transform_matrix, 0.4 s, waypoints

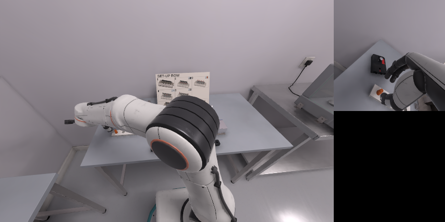R 531 435 905, 9 0 -100, 100 0 9, 43, tips 21 34 176, 34 99 178, 9 99 178, -14 57 94, -30 55 85. Base. Head -6 42. Camera 24 149 1457, 74 -8 -67, -10 -99 0
matrix: 0.005 0.996 0.089 0.531 1.000 -0.005 -0.001 0.435 -0.001 0.089 -0.996 0.905; gripper: 0.043; thumb: 0.021 0.034 0.176; index: 0.034 0.099 0.178; middle: 0.009 0.099 0.178; ring: -0.014 0.057 0.094; little: -0.030 0.055 0.085
base: 0.000 0.000 0.000
head: -0.104 0.733

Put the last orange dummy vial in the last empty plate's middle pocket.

matrix: 0.005 0.996 0.090 0.527 1.000 -0.005 -0.002 0.434 -0.001 0.090 -0.996 0.874; gripper: 0.034; thumb: 0.021 0.038 0.176; index: 0.034 0.094 0.178; middle: 0.009 0.091 0.178; little: -0.030 0.056 0.085
